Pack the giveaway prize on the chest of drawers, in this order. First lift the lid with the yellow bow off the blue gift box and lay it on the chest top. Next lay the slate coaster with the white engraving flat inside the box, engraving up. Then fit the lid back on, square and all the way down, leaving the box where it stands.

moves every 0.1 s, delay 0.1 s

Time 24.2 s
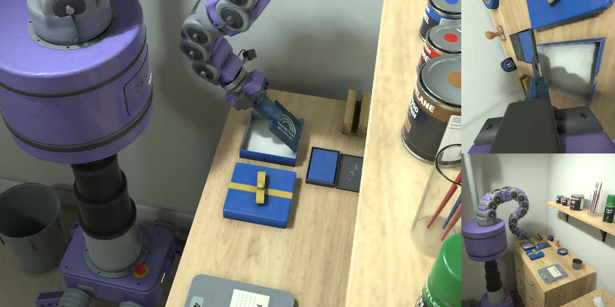C549 R528779520569571484431571515004e506685505

hold
hold
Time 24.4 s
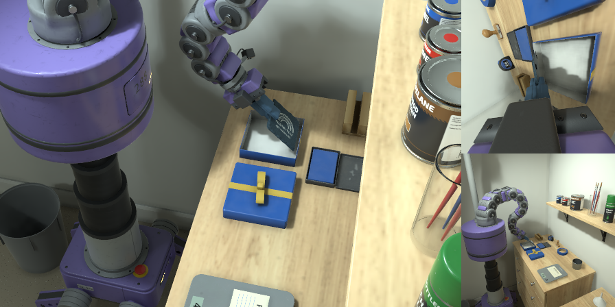C549 R528780521569571484431570515004e506686508

hold
hold
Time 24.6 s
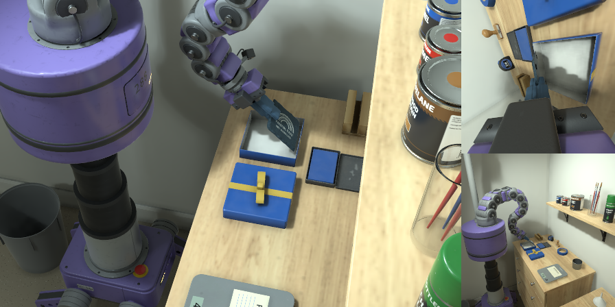C549 R528780521569571485431570515004e506686508

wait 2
R498498498
hold
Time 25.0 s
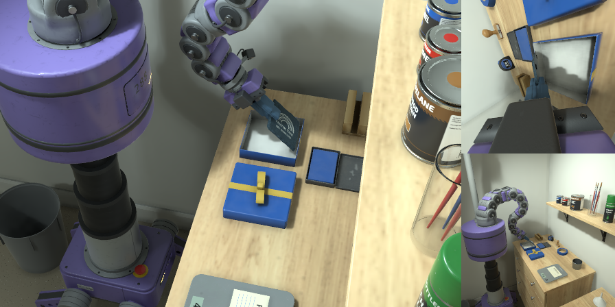C549 R528780521569571485431571515004e506686508

hold
R499500499
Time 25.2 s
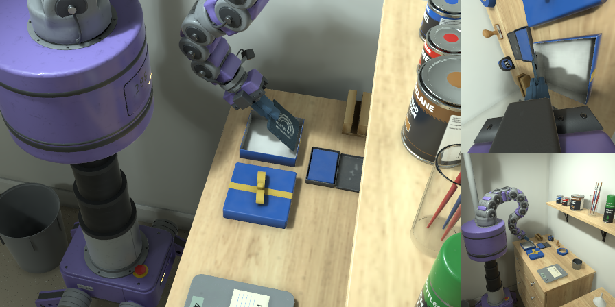C549 R528780520569571485431571515004e506686507

R498505499
R498511499
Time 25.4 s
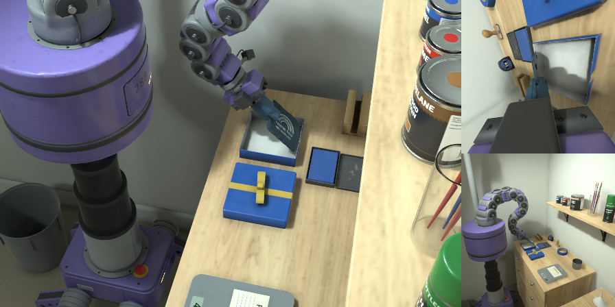C549 R528781520569571485431571515004e506687507

R498512500
R497511500
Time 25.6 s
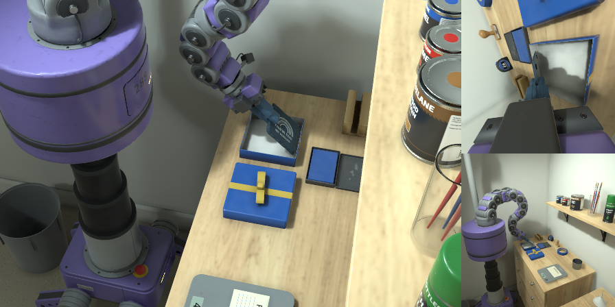C549 R528784520569571485431571515004e506689509

R497506500
R497502499500500500516
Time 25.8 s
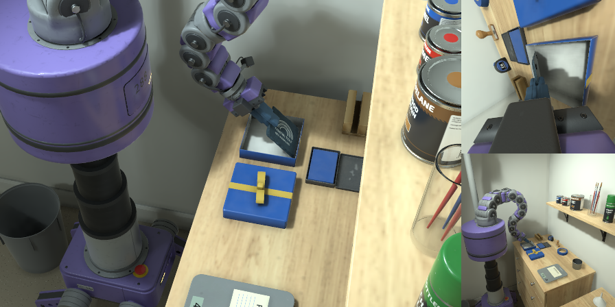C549 R528787521569571485431571515004e505691510

R497500499501500501500
R497500499501500502524
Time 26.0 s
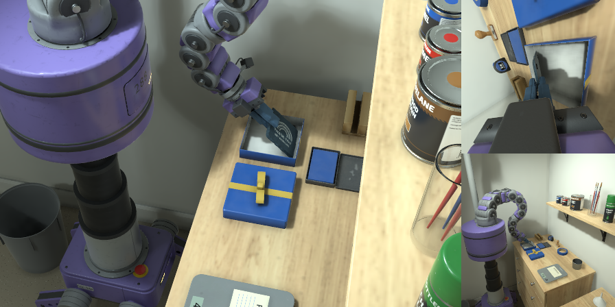C549 R527787520569571485431571515012e505692510

R500504499501500505500
R502510499502500509518
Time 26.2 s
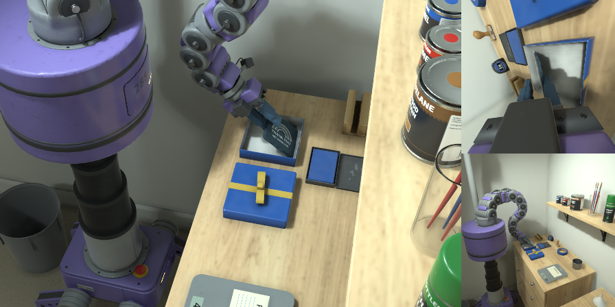C549 R527788520567572485429569516030e505691510

R499514499503500513500
R494515500504500516509
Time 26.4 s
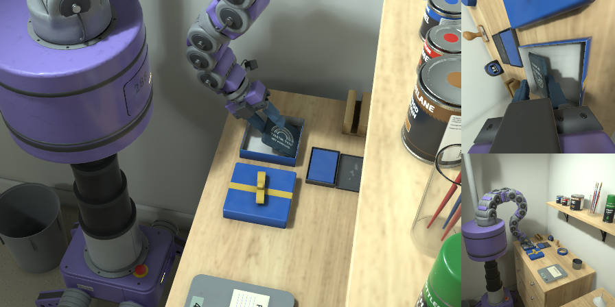C549 R528791520561578486424563517044e506690510

R492514501504500517500
R492513501504500516500
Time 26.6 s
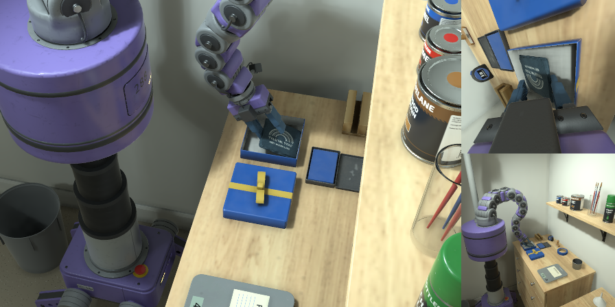C549 R526795521551585489417552518050e508687509

R491509502504500517500
R490505502504500516500
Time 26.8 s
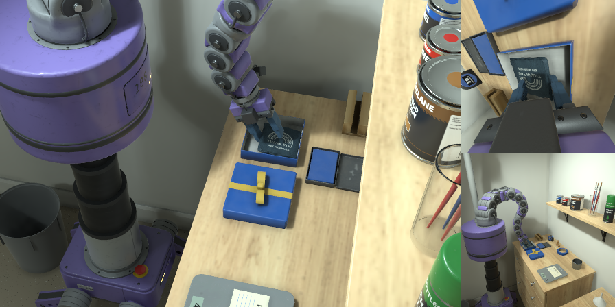C549 R524798521540591491411541520050e510685510

R494501501503500509500
hold
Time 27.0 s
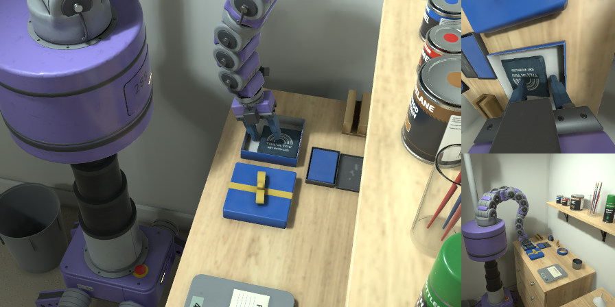C549 R523799521530595493407531521050e513682511

hold
hold
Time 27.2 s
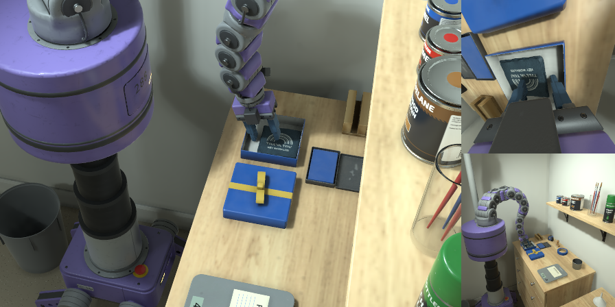C549 R523799521529595494407530521050e513682511

R498486500
R497473498500499501500
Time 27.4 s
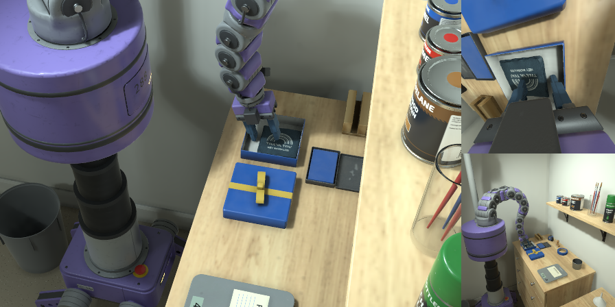C549 R523799522529596494407530521050e513682511

R496467485500498503500
R496467472501498505500
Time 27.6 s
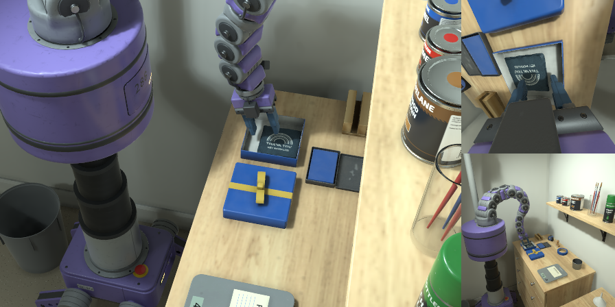C549 R522792521528596494406528520050e514677508

R495477459501497507500e507471465
R496488451501496508497
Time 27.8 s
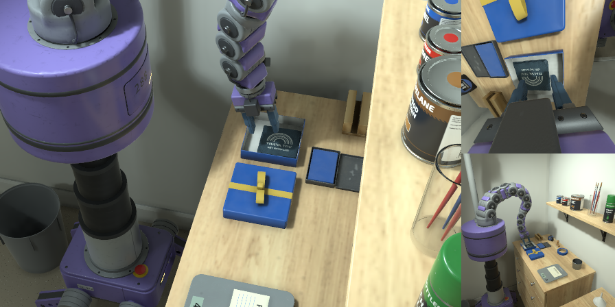C549 R521785514524597495405524518050e514670500

R495493448501496509500
R494493447501496510500
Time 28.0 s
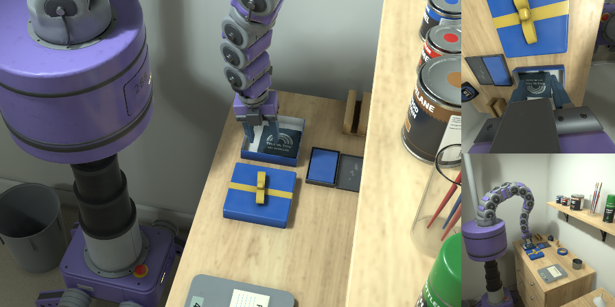C549 R520784503518598497403518515047e515665492

R494493448501496510500
R494495450501496510500
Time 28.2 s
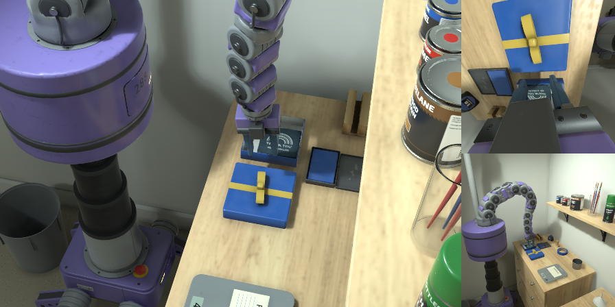C549 R519782492511599498401511512047e516661484

R495503459501496508500
R497510469501497506500
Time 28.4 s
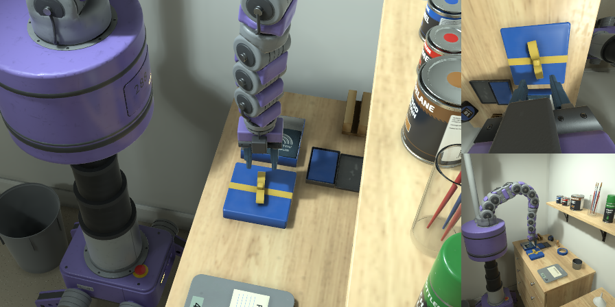C549 R518782482504600500401504509047e517659478

R497509483
R499503493
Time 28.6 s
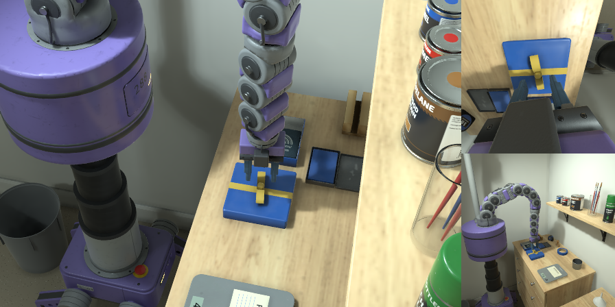C549 R517785476500600501400500508047e518661474

hold
hold
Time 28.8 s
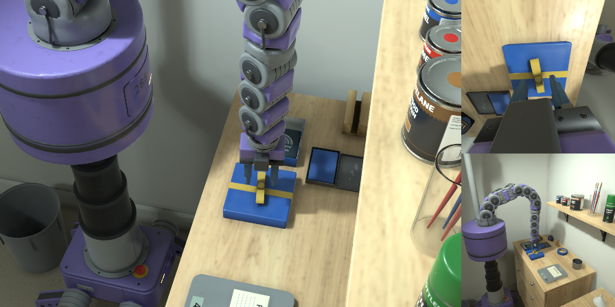C549 R517786475500600501400500508047e518662473

R500499500
hold
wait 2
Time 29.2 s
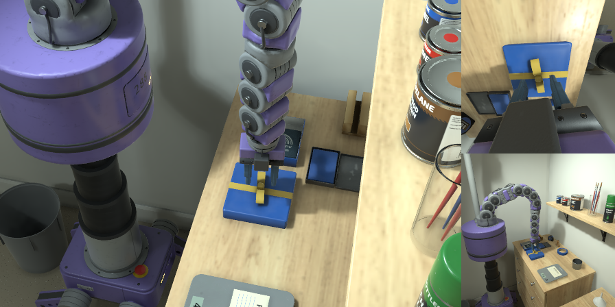C549 R517786475500600500400500508047e519662473

R499509500500500500491
R499519500500500500483
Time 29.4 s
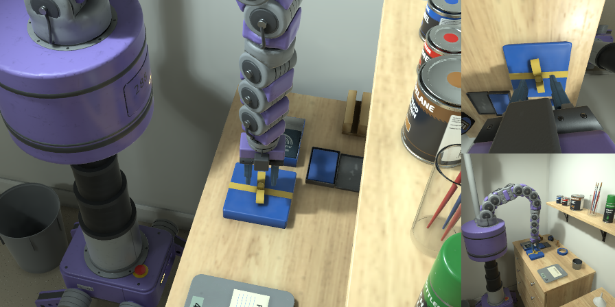C549 R517786475500600500400500508047e519662473

R499522500
R497519501
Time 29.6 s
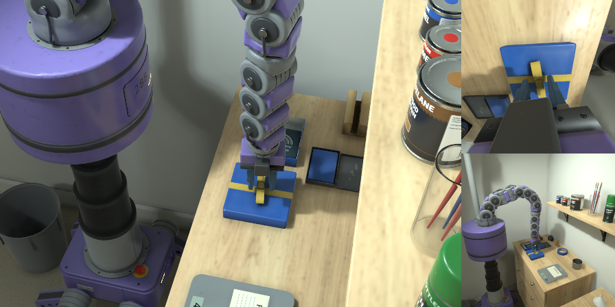C549 R518791475500600500400500508033e519667472

R498509501
R499502500
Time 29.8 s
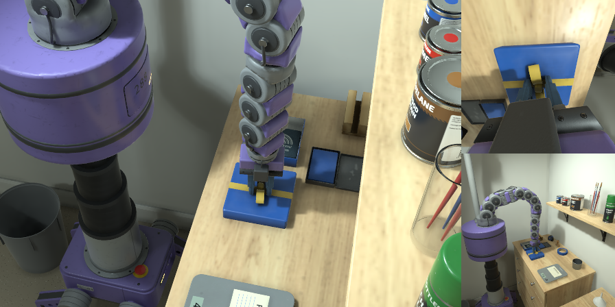C549 R517795475499600501400499507030e520671472

R499499500
R499499500499500500470
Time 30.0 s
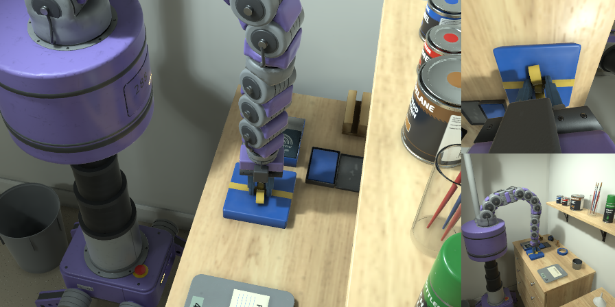C549 R517796475500600500400500508030e520672472

hold
hold
